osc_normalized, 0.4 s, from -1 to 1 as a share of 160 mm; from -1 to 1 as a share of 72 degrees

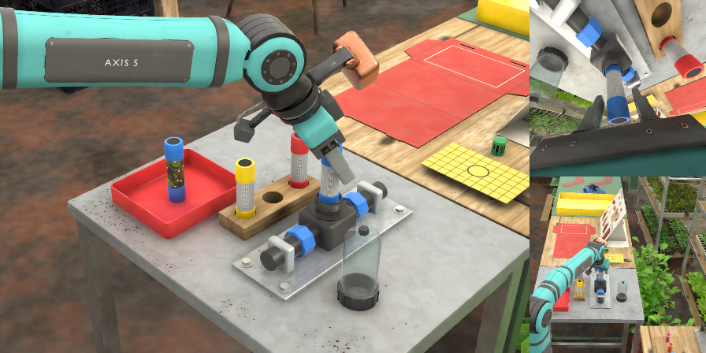R 644 -120 137, 49 -10 -87, 21 98 0, 50. Camera 24 -880 762, 45 70 -55, 84 -54 1

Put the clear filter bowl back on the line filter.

[-0.012, 0.003, 0.127, 0.000, 0.000, 0.000, 0.10]
